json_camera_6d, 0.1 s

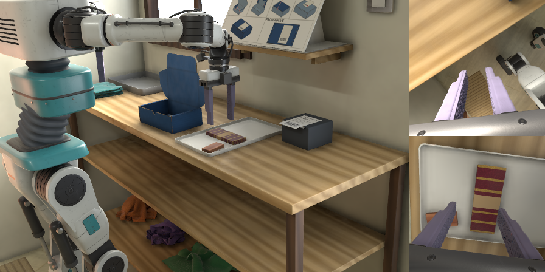R 54 -59 1578, 4 94 33, 82 -22 53, 72. L -403 -229 1880, 4 95 32, 19 30 -93, 32. Base. Camera 1350, -6 -94 -33
{"right": {"position": [0.054, -0.059, 1.578], "rotation": [-0.574, -0.245, 0.781, 0.818, -0.218, 0.533], "gripper": 0.072}, "left": {"position": [-0.403, -0.229, 1.880], "rotation": [0.981, -0.093, 0.169, 0.190, 0.304, -0.934], "gripper": 0.032}, "base": [0.000, 0.000, 0.000]}

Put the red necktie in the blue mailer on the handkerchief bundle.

{"right": {"position": [0.056, -0.054, 1.583], "rotation": [-0.577, -0.239, 0.781, 0.816, -0.225, 0.533], "gripper": 0.072}, "left": {"position": [-0.403, -0.229, 1.880], "rotation": [0.981, -0.093, 0.169, 0.190, 0.304, -0.933], "gripper": 0.032}, "base": [0.000, 0.000, 0.000]}
